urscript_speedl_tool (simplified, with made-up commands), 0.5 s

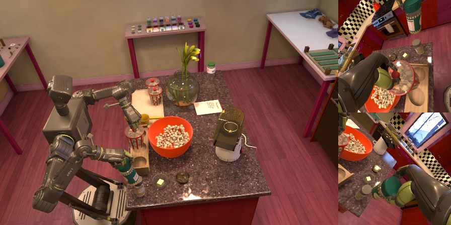R -292 1017 785, 21 98 0, 95 -20 25, 57, tips 15 10 124, 24 82 126, 6 82 126, -10 43 56, -22 41 51. L -278 1062 1066, -1 100 0, -65 0 76, 9, tips 14 -30 124, 17 -62 125, 6 -46 63, -10 -43 55, -22 -42 50. Base. Camera 2267, -5 66 75, 100 7 0

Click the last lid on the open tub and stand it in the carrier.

right: speedl(in_tool([0.001, 0.000, 0.000, 0.00, 0.00, 0.00]), a=5)
right: rq_move(145)
right: set_thumb([0.000, 0.000, 0.000])
right: set_index([0.000, 0.000, 0.000])
right: set_middle([0.000, 0.000, 0.000])
right: set_ring([0.000, 0.000, 0.000])
right: set_little([0.000, 0.000, 0.000])
left: speedl(in_tool([0.053, -0.076, 0.156, 0.00, 0.00, 0.00]), a=5)
left: rq_move(255)
left: set_thumb([-0.001, -0.008, -0.004])
left: set_index([0.000, 0.005, -0.003])
left: set_middle([0.000, 0.000, 0.000])
left: set_ring([0.000, 0.000, 0.000])
left: set_little([0.000, 0.000, 0.000])
set_base([0.000, 0.000, 0.000])
